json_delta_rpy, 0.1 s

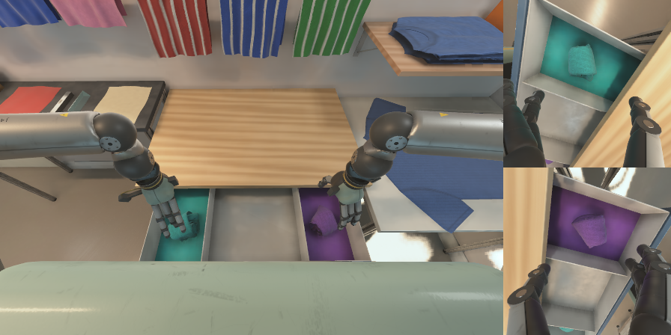R 360 -262 874, 0 0 -100, -94 -35 0, 117, tips 0 -68 145, 23 80 143, 0 67 147, -23 78 144. L 358 258 871, 0 0 -100, 94 34 0, 126, tips 0 76 145, 23 -102 129, 0 -74 147, -23 -103 129. Base. Head 0 57. Camera 124 0 1451, 54 0 -84, 0 -100 0

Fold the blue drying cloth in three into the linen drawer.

{"right": {"grip": 1.00, "thumb": {"thumb_x": 0.0, "thumb_y": -1.4, "thumb_z": 0.5}, "index": {"index_x": 0.0, "index_y": 4.0, "index_z": -2.8}, "ring": {"ring_x": 0.0, "ring_y": 0.6, "ring_z": -1.1}}}
